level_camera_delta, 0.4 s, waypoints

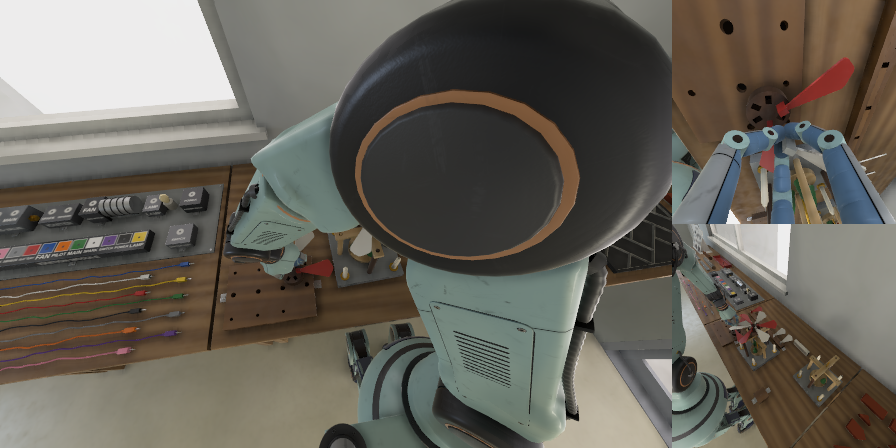R -123 582 224, 9 98 20, 41 -22 89, 1, tips 0 -6 144, 8 3 145, -11 3 147. Base. Camera 671, 0 86 51, 100 0 0

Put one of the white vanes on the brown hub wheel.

R500504500501500500499t500503498i488498495m514497493
